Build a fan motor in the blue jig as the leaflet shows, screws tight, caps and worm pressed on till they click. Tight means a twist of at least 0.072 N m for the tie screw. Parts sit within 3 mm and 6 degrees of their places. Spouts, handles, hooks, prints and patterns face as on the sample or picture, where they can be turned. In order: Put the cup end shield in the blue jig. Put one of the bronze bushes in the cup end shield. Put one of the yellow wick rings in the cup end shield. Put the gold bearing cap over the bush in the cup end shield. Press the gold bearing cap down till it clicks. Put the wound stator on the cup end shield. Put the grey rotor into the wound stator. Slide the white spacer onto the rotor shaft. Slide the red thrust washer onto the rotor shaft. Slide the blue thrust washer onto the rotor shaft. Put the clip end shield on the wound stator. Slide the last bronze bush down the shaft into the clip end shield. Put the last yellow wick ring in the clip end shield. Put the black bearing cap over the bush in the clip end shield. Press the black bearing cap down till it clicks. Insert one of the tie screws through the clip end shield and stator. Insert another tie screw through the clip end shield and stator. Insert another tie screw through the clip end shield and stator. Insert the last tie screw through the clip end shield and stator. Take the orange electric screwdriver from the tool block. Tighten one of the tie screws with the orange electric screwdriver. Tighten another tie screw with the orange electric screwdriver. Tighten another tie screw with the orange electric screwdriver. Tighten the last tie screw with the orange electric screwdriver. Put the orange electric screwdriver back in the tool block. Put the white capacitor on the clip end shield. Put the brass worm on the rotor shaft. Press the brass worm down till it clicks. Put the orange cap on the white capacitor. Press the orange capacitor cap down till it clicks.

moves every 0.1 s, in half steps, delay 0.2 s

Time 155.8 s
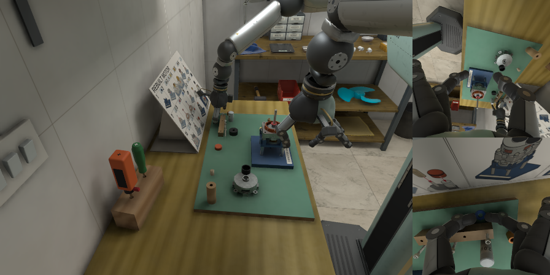C536 R506651493489599502519501598012t500482630i523603629m500512631r477602629e576538509 L553596373499599516400499499045t500532645i523398629m500470646r477398629e575509293

Rt500503498i500494505m500494496r500494505
Rt500504498i500494505m500494497
Ri500494505r500494505
Ri500494505r500494505
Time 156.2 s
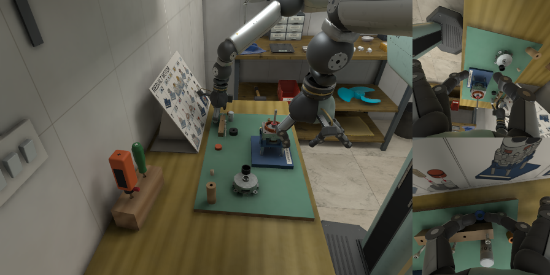C536 R506651493489599502519501598012t500482629i523599632m500512631r477599632e576538509 L553596373499599516400499499045t500532645i523398629m500470646r477398629e575509293

Ri500493505r500493505
Ri500493504r500494504
R503492500i500494504
R503480500i500494504r500496502
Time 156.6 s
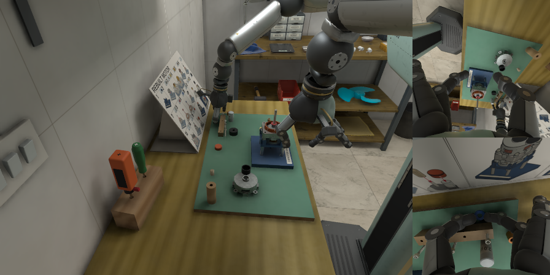C536 R506651493489599502519501598012t500482629i523592638m500512631r477591638e576538509 L553596373499599516400499499045t500532645i523398629m500470646r477398629e575509293

R508460494i500494503r500496502
R517440483500502500500i500497502r500496502
R531422464498504501500i500498501r500495502
R547414445500506500500
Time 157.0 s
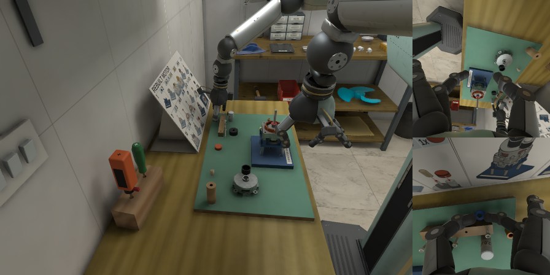C536 R507645492489599502519501598012t500482629i523584642m500512631r477586641e577533511 L553596373499599516400499499045t500532645i523398629m500470646r477398629e575509293

R558416432500506500500
R563422426500506500500
R566428419499508498500
R568432416499508498500
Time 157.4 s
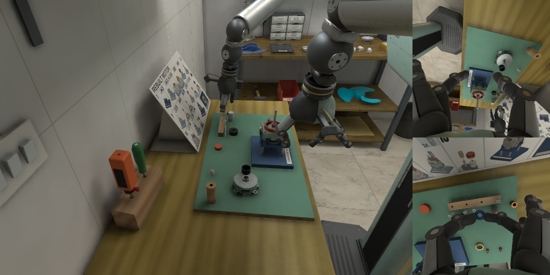C536 R517627479488599502523501597012t500482629i523583643m500512631r477582643e580520517 L553596373499599517400499499045t500532645i523398629m500470646r477398629e575510293

R569438417500508497500e494460475
R571440413502508499500
R573442412500508500500e492450457
R573446412499508498500e491446450
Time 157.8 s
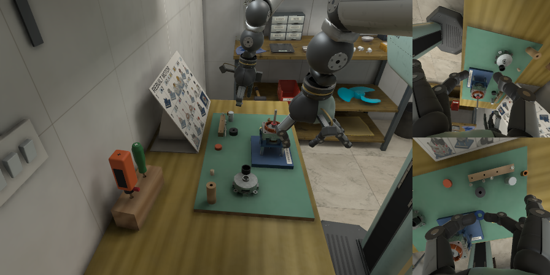C536 R532613461488599503529500596012t500482629i523583643m500512631r477582643e580512513 L553596373499599516400499499045t500532645i523398629m500470646r477398629e575510293

R568454420499506498500e491454445
R559464431499504498500e495454445
R550474443e496462449
R537486459499502498500
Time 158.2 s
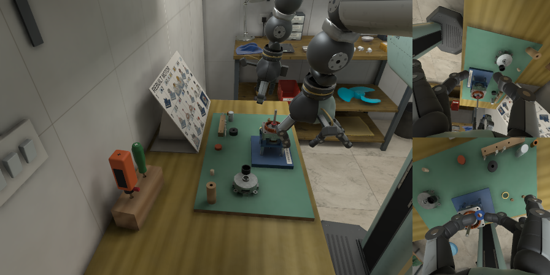C536 R547602442488599504534500594012t500482629i523583643m500512631r477582643e579500501 L553596373499599517400499499045t500532645i523398629m500470646r477398629e575510293

R525496473
R514508488
R506510498
R503504500500500500500
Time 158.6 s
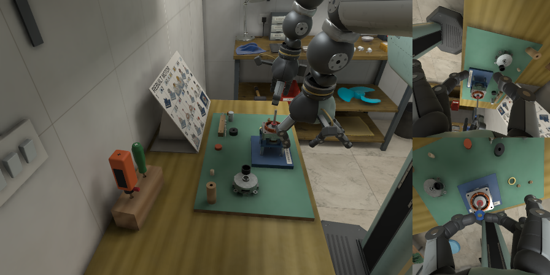C536 R554600433489599504535500594012t500482629i523583643m500512631r477582643e578498496 L553596373499599517400499499045t500532645i523398629m500470646r477398629e575510293

hold
hold
hold
hold
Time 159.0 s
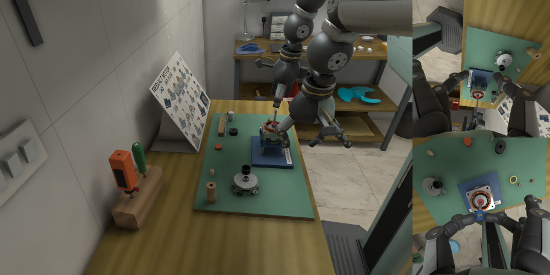C536 R554601433489599504535500594012t500482629i523583643m500512631r477582643e577498496 L553596373499599517400499499045t500532645i523398629m500470646r477398629e575510293

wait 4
R502500503
hold
hold
hold
R504506502
R504516502
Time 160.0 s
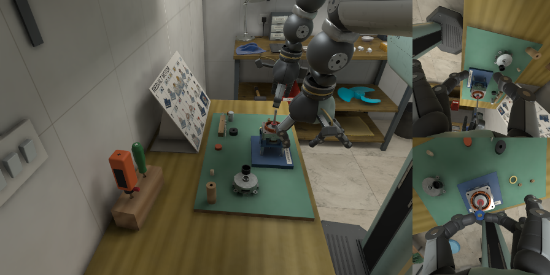C536 R554601433489599504535500594012t500482629i523583643m500512631r477582643e577498496 L553596373499599517400499499045t500532645i523398629m500470646r477398629e575510293

R503520500
R501518502
R502514503
R504510502
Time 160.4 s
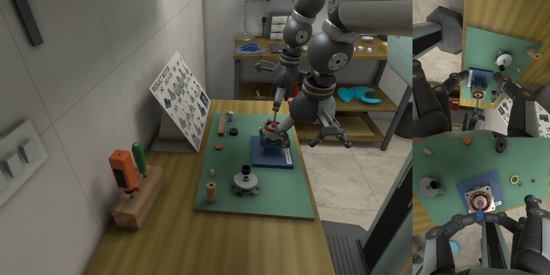C536 R554605433489599504535500594012t500482629i523583643m500512631r477582643e576501495 L553596373499599517400499499045t500532645i523398629m500470646r477398629e575510293

R504506502
R503506500
hold
hold
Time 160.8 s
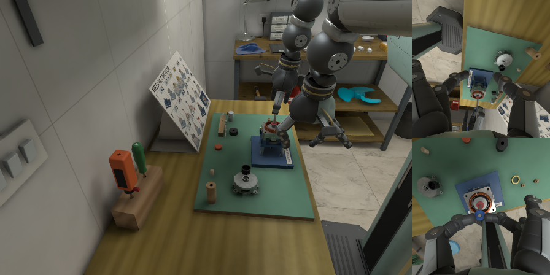C536 R554607433489599504535500594012t500482629i523583643m500512631r477582643e576502495 L553596373499599517400499499045t500532645i523398629m500470646r477398629e575510293

R502498503
hold
hold
hold
R503508500
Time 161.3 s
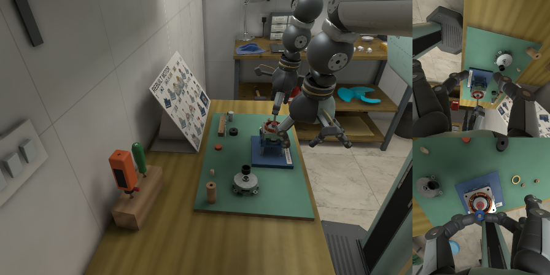C536 R554607434489599504535500594012t500482629i523583643m500512631r477582643e576502495 L553596373499599517400499499045t500532645i523398629m500470646r477398629e575510293

R503520500
R502532503
R502538503
R503534500
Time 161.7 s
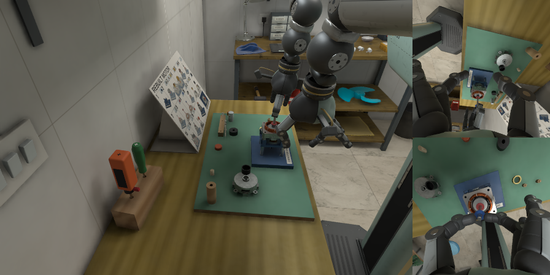C536 R554612434489599504535500594012t500482629i523583643m500512631r477582643e574505495 L553596373499599517400499499045t500532645i523398629m500470646r477398629e575510293

R504526502
R504516502
R503510500
hold
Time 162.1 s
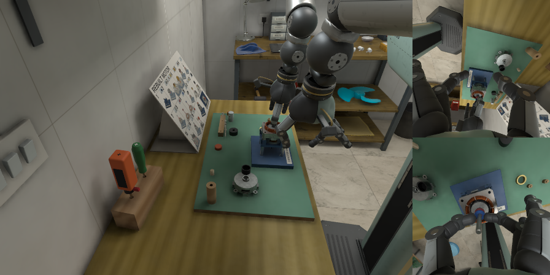C536 R554618434489599504535500594012t500482630i523583643m500512631r477582643e573510494 L553596373499599517400499499045t500532645i523398629m500470646r477398629e575510293

hold
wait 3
Rt500502499m500497499
Rt500499500m500499500
Rm500501500
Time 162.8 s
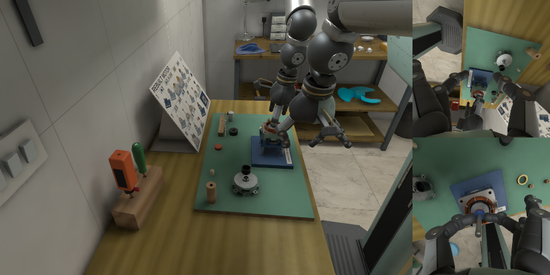C536 R554618433489599504535500594012t500482629i523583643m500512631r477582643e573510494 L553596373499599517400499499045t500532645i523398629m500470646r477398629e575510293

hold
Rt500498500i500502499m500503500r500503499
Rt500496500i500511493m500507500r500510494
Rt500495500i500513491m500508500r500512493
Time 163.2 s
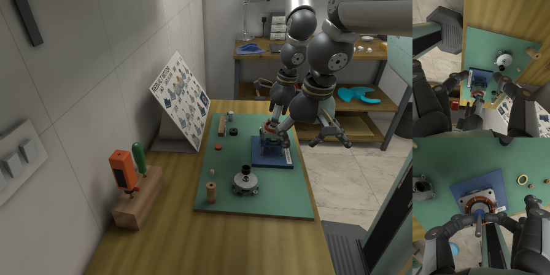C536 R554618433489599504535500594014t500481630i523583643m500513631r477582642e573510494 L553596373499599517400499499045t500532645i523398629m500470646r477398629e575510293

Rt500497499i500513491r500512492
Rt500499499i500510492r500509494
Ri500507494r500508494
Rr500506495
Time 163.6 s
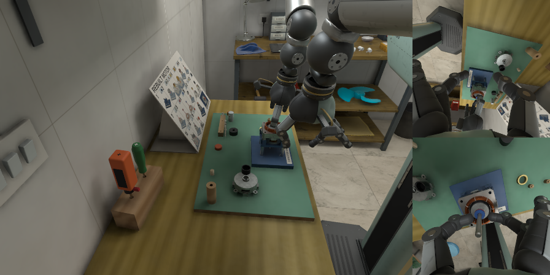C536 R554618433489599504535500594025t500477629i523598633m500520631r477596634e573510494 L553596373499599517400499499045t500532645i523398629m500470646r477398629e575510293

Ri500503498r500505496
R504494502m500500499
R504484502
R501466502
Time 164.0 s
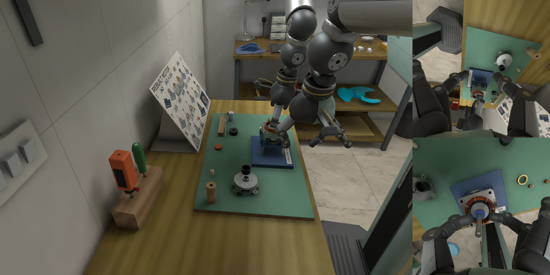C536 R554618434489599504535500594025t500477628i523603629m500521631r477602629e573510494 L553596373499599517400499499045t500532645i523398629m500470646r477398629e575510293

R501446502
R503434500e516454506
R504434502
R504446502
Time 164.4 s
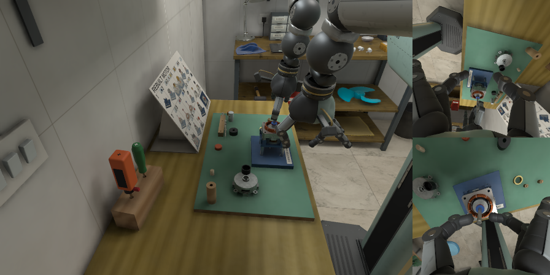C536 R553608433489599504535501594025t500477628i523603629m500520630r477603629e575503495 L553596373499599517400499499045t500532645i523398629m500470646r477398629e575510293

R501466502
R501482502
R501492502
hold
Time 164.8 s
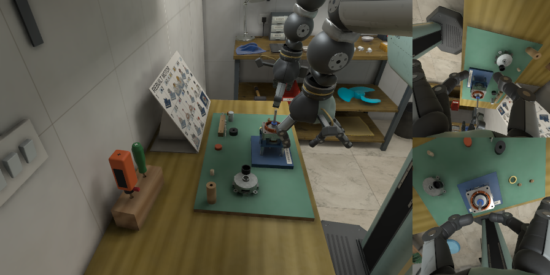C536 R554600434489599504535500594025t500477628i523603629m500520630r477603629e578498496 L553596373499599517400499499045t500532645i523398629m500470646r477398629e575510293

hold
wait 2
R506492513499506498500t500496500m500504500 L490502510t500504500m500496500
R510484527499512498500t500493500m500507500 L475510520498502501500t500507500m500492500
R514482551498526497500t500490500m500510500 L454532535493506500500t500511500m500490500
